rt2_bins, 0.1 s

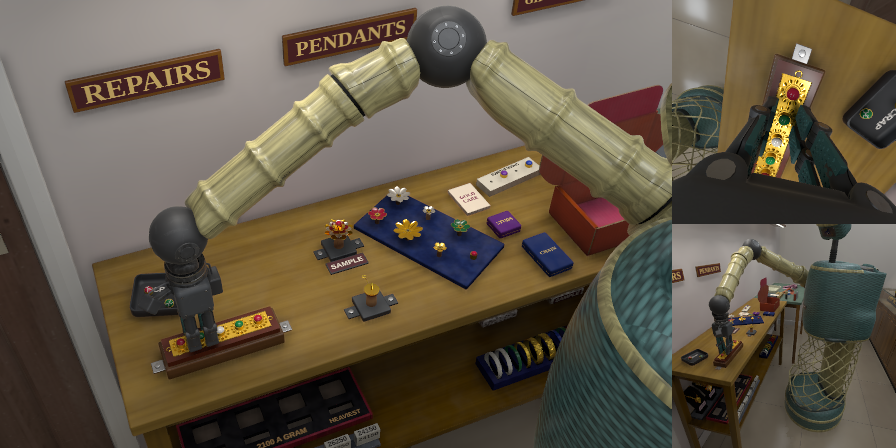R 711 274 62, 0 0 -100, 91 -42 0, 26. Base. Camera -14 702 1095, 49 -52 -70, -73 -68 -1

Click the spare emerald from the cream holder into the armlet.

0 128 128 132 128 128 128 195 128 128 128
